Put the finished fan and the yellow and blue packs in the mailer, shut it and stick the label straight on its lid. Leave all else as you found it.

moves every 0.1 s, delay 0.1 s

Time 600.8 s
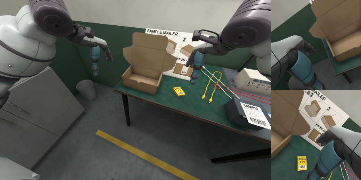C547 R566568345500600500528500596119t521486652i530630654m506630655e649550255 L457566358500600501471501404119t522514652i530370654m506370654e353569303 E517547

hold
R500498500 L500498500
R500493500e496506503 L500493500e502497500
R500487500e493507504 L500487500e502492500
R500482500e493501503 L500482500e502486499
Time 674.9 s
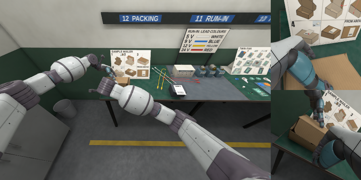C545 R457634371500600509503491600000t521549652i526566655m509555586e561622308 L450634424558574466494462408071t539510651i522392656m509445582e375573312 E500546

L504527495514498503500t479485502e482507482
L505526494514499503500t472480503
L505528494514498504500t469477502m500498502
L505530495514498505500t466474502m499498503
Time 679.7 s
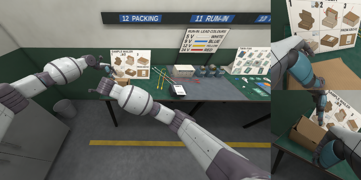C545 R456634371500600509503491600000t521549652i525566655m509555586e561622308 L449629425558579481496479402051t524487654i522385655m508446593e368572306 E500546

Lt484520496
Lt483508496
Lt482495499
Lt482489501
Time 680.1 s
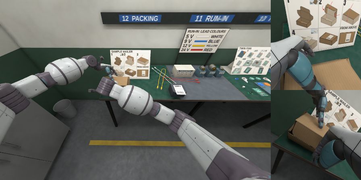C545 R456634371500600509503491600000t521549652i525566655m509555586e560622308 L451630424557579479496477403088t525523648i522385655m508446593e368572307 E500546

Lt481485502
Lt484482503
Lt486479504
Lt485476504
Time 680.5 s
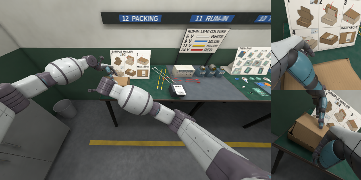C545 R456634371500600509503491600000t521549652i525566655m509555586e560622308 L451630424557579479496476403086t525521649i522385655m508446593e368572307 E500546

Lt488473503
Lt489471503
Lt491470502
Lt491474500
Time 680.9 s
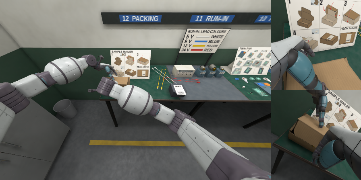C545 R456634371500600509503491600000t521549652i525566655m509555586e561622308 L450629424557579478496476403073t526508652i522385655m508446593e369571307 E500546

Lt489480499
Lt488494499
Lt487503500
Lt486506500
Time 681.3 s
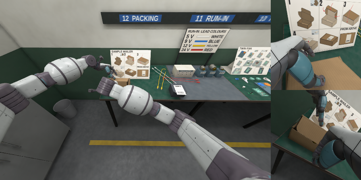C545 R456634371500600509503491600000t521549652i525566655m509555586e561622308 L450630424558579480495479402046t527482652i522385655m508446593e368572306 E500546

Lt486509500
Lt485512500
Lt484515500
Lt483517500
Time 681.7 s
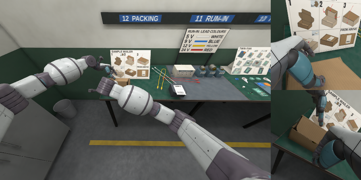C545 R456634371500600509503491600000t521549652i525566655m509555586e561622308 L450630425558579481496480402048t527483652i522385655m508446593e368572306 E500546

Lt482519499
Lt481520498
Lt480524497
Lt480524496
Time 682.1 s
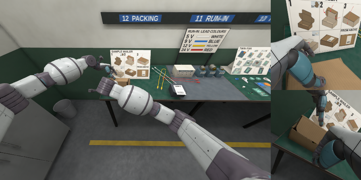C545 R456634371500600509503491600000t521549652i525566655m509555586e560622308 L450629425558579481496480402052t526488654i522385655m508446593e368572306 E500546

Lt479521495
Lt479510495
hold
Lt478491500
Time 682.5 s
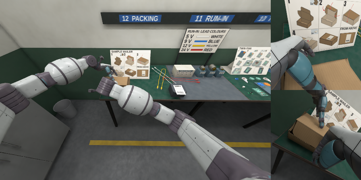C545 R456634371500600509503491600000t521549652i525566655m509555586e560622308 L451630424558579479496477403084t527520649i522385655m508446593e368572307 E500546

Lt478486501
Lt480483502
Lt480479502
Lt482479502
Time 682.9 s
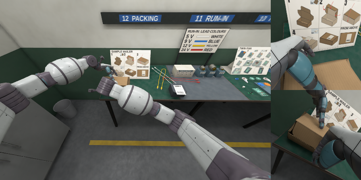C545 R456634371500600509503491600000t521549652i525566655m509555586e560622308 L451630424557579479497476403082t526517650i522385655m508446593e368572307 E500546

Lt484476501
Lt485477501
Lt485478500
Lt484484499
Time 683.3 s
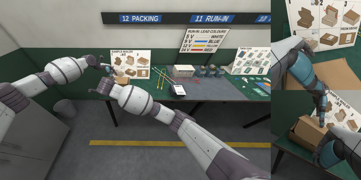C545 R456634371500600509503491600000t521549652i525566655m509555586e561622308 L450629424558579479496477403063t527498653i522385655m508446593e369572307 E500546

Lt482493499
Lt482506499
Lt482509499
Lt482512499
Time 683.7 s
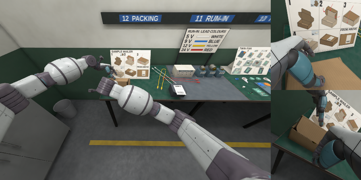C545 R456634371500600509503491600000t521549652i525566655m509555586e560622308 L450629425558579481496479402047t525482653i522385655m508446593e368572306 E500546

Lt481516499
Lt480518498
Lt479519498
Lt478523497
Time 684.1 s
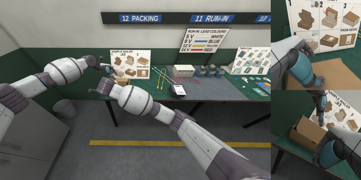C545 R456634371500600509503491600000t521549652i525566655m509555586e560622308 L450629425558579481496480402049t525485653i522385655m508446593e368572306 E500546

Lt477525496
Lt477525494
Lt477517493
Lt476501496
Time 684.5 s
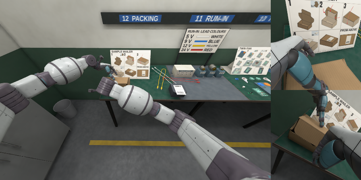C545 R456634371500600509503491600000t521549652i525566655m509555586e560622308 L451630424558579480497477403083t526518650i522385655m508446593e368572307 E500546

Lt475489500
Lt475483501
Lt476480501
Lt478477502
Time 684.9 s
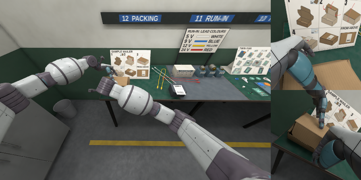C545 R456634371500600509503491600000t521549652i525566655m509555586e560622308 L451631424558579479498476403087t525523649i522385655m508446593e368572307 E500546

Lt481478502
Lt480478501
Lt483477501
Lt483477500
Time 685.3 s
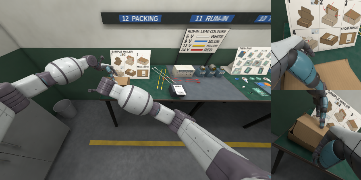C545 R456634371500600509503491600000t521549652i525566655m509555586e560622308 L451630424558579479497476403078t526513651i522385655m508446593e368571307 E500546

Lt485476500
Lt487479499
Lt488486498
Lt489500499
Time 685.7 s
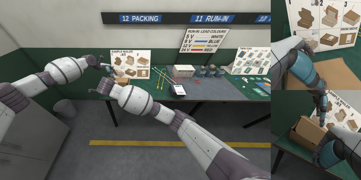C545 R456634371500600509503491600000t521549652i525566655m509555586e560622308 L450630424558579480496477403047t527483652i522385655m508446593e368572306 E500546

Lt489505500
Lt488510501
Lt487513501
Lt486514500
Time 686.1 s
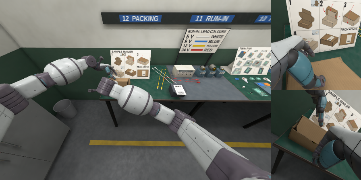C545 R456634371500600509503491600000t521549652i525566655m509555586e561622308 L450630425558579481496480402047t528483652i522385655m508446593e368572306 E500546

Lt485517500
Lt484519499
Lt484519499
Lt483522498
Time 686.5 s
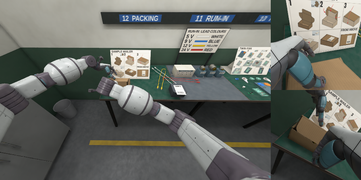C545 R456634371500600509503491600000t521549652i525566655m509555586e560622308 L450630425558579481496480402050t528486653i522385655m508446593e368572306 E500546

Lt482521497
Lt482520497
Lt481513497
Lt480502498
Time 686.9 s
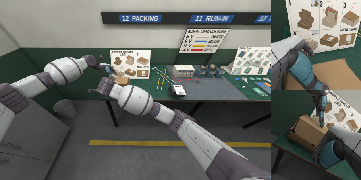C545 R456634371500600509503491600000t521549652i525566655m509555586e560622308 L450630424558579479496478403079t528515651i522385655m508446593e368572307 E500546

Lt480493500
Lt480487501
Lt481483502
Lt482481502
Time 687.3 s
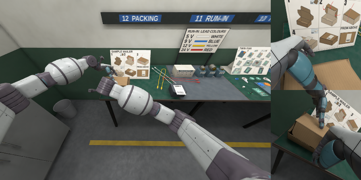C545 R456634371500600509503491600000t521549652i525566655m509555586e560622308 L451630424558579479496477403084t528520650i522385655m508446593e368572307 E500546

Lt483483502
Lt484481502
L501519498t485481501
L501518498t484479501
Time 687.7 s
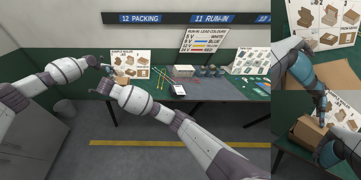C545 R456634371500600509503491600000t521549652i525566655m509555586e560622308 L450630424558579479496476403077t528512652i522385655m508446593e369572307 E500546

L502516498t484478501
L502515497t483481500
L502513497t483488499
L502511496t484499499
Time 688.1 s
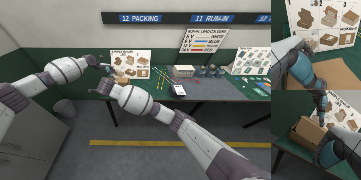C545 R456634371500600509503491600000t521549652i525566655m509555586e560622308 L450629424558579480496478403048t525484654i522385655m508446593e368572306 E500546

L501508496t485508499
L500507497t486512499
L500506497t486516499
L499504497t487519498
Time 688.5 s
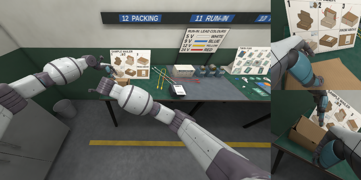C546 R456634371500600509503491600000t521549652i525566655m509555586e560622308 L451628424557580482497480402047t522482654i522385655m508446593e367571305 E500546

L499503497t487519497
L499503497t488517497
L499502498t489512497
L498502499
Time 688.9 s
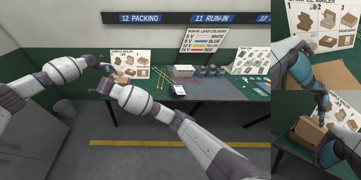C546 R456634371500600509503491600000t521549652i525566655m509555586e560622308 L451627423557580483497481402066t518501653i522385655m508446593e366571305 E500546

Lt494502498
L500502499t498499500
Lt501498500
Lt504497501
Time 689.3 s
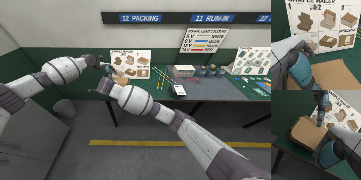C546 R456634371500600509503491600000t521549652i525566655m509555586e561622307 L451627423557581483496482402071t511506651i522385655m508446593e366571304 E500546

Lt506497501
Lt506498501
L500502500t506498501
Lt505498501
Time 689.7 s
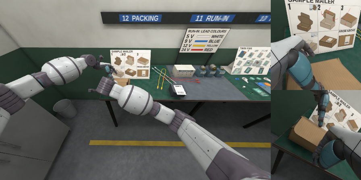C546 R456634371500600509503491600000t521549652i525566655m509555586e560622307 L451627423557581483496482402067t517502652i522385655m508446593e366571304 E500546

L500503502497500500500e504497505
L500505503494500500500
L500505504491500500500t500499500
L501506504490500501500
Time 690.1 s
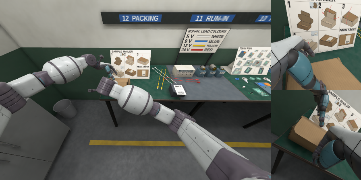C546 R456634371500600509503491600000t521549652i525566655m509555586e561622307 L451628423557579478496476403065t521500653i522385655m508446593e369570307 E500546

L501506505490500501500
L501506504490500501500
L500506504489500501500
L500506504489500501500
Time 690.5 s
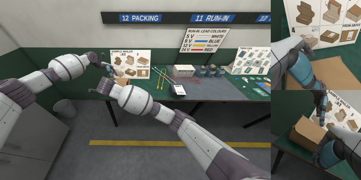C546 R456634371500600509503491600000t521549652i525566655m509555586e560622307 L451630425556575466497461408064t521500653i522385655m508446593e377570313 E500546

L500507505490499501500
L500507505490499501500
R498500501503499500500 L500507505489500501500
R495499503506499500500 L500506504489500501500
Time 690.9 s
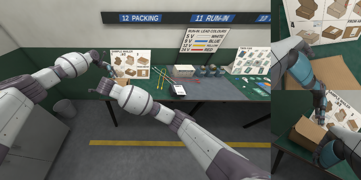C546 R456634371500600509503491600000t521549652i525566655m509555586e561622307 L451632426556570457498449414064t521500653i522385655m508446593e384570318 E500546

R494499505509500500500 L500506504490500501500
R493499507510500500500 L500506503491500501500
R493499506510500500500e501498502 L501504501493500500500
R492499506511500500500 L500502499495500500500
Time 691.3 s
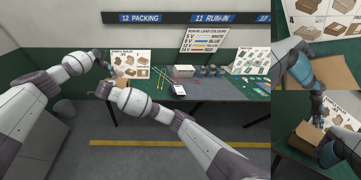C546 R453633374500597522502478597000t521549652i525566655m509555586e560621308 L451635427556562445498435424064t521500653i522385655m508446593e397569325 E500546

R492499506511500500500 L499500498496500501500
R492500506510499500500 L500499497497501501500
R494503507509499500500
R496508509508500500500 L501501499499500500500
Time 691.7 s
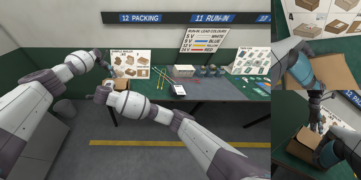C546 R451633377500593536502464593000t521549652i525566655m509555586e560621308 L451634426556559442498431428064t521500653i522385655m508446593e400569327 E500546

R498514511
R499516512e501500500
R500513512497500500500t501502499
R501507511495500500500
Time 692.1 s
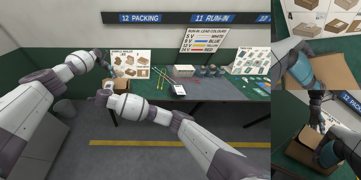C546 R449637382501591542502458591000t521549652i525565655m509555586e560622307 L451634426556559442498431428064t521500653i522385655m508446593e400569327 E500546

R501503508493500501500
R500500505493500501500
R500499504493500500500t500503499i501500500 Li499500500
R500499504492500500500
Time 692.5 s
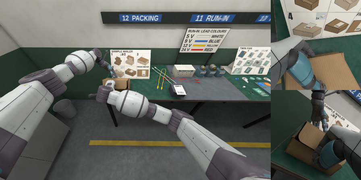C546 R449639385500594533502467594000t521548652i525565655m509555586e558621308 L451634426556559442498431428064t521500653i522384655m508446593e400569327 E500546

R500499504492500500500
R500500504492500500500
R500501505493500500500
R500501506493500500500e496494505
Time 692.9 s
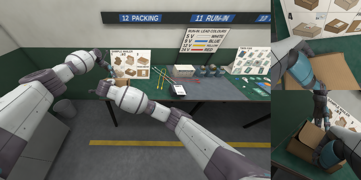C546 R449639386500598521502479598000t521549652i526565655m509555586e555619310 L451635426556559442498431428064t521500653i521384655m508446593e400569327 E500546

R500502508492500500500e496493506
R500504510493500501500 Li500501500
R500506507494500501500 L499502500501500500500
R500509504496500500500 L500501499502500500500
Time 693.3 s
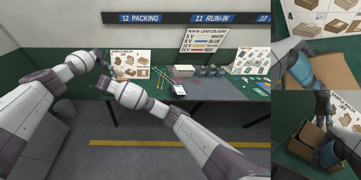C546 R449640388500599512502488599000t521549652i526566655m509554585e553617312 L451634426556559442498431428065t521500653i521383654m508446593e399569327 E500546

R500510502 L500501498503500500500e488499495
R501510500i500498500 Li500502500e491497496
R501506500t501503500i500498499 L499501499501500500500
hold
